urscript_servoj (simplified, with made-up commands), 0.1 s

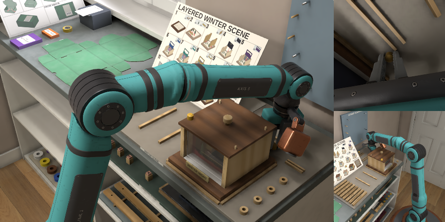R joints -2 12 92 2 80 105, 760 32 31, -8 2 -100, 97 -23 -9, 17. Base. Camera 61 -754 875, 33 74 -58, 91 -40 -1
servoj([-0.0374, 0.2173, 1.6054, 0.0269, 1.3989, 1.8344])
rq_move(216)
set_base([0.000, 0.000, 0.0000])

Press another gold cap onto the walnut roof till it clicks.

servoj([-0.0369, 0.2088, 1.5582, 0.0266, 1.4544, 1.8354])
rq_move(255)
